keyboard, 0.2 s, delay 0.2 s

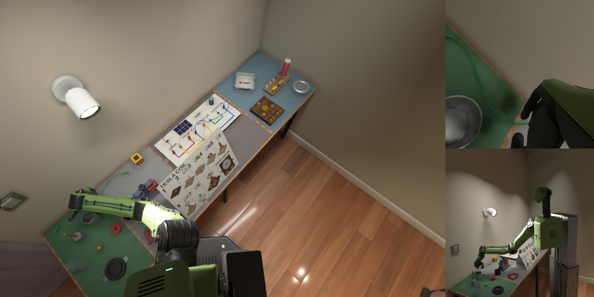R -635 1179 273, 25 97 1, -76 19 62, 13, tips 17 27 106, 17 67 108, 6 43 74, -10 40 66. Base. Camera 1238, 1 90 44, 100 -1 0

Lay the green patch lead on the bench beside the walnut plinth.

> a1 f3 j1
